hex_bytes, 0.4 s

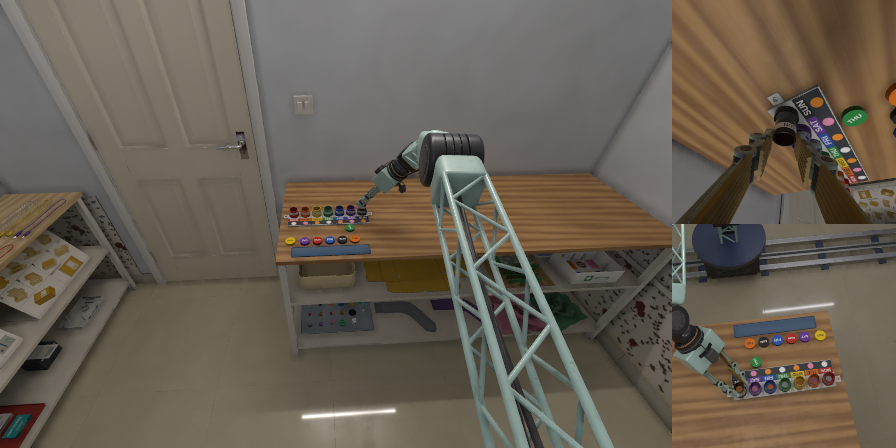R 130 787 1161, -47 82 34, -59 0 -81, 37. Camera 870, 0 62 78, 100 0 0

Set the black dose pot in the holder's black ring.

8398098647FF8007FFD0B
